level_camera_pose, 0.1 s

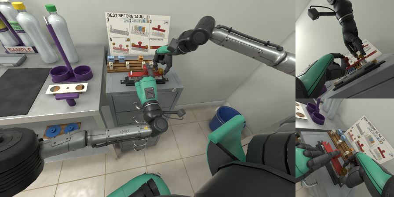R 90 301 426, 0 100 1, -66 -1 75, 15, tips 12 26 124, 18 68 125, 7 44 69, -10 42 62, -22 41 56. L 22 329 381, -22 45 87, 14 89 -43, 0, tips 32 -78 94, 29 -110 121, 6 -40 64, -10 -37 59, -22 -38 55. Base. Head -31 40. Camera 1224, 8 76 64, 99 -10 0
R522575357500600501434499575015t500500500i500500500m500500500r500500500l500500500 L506582345478545587514589457000t500500500i500500500m500500500r500500500l500500500 B500500500 E500500

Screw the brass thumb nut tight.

R522575357500600501434499575007t486507500i513493500m500500499 L505584345478547585513588455000i498525506l500500501
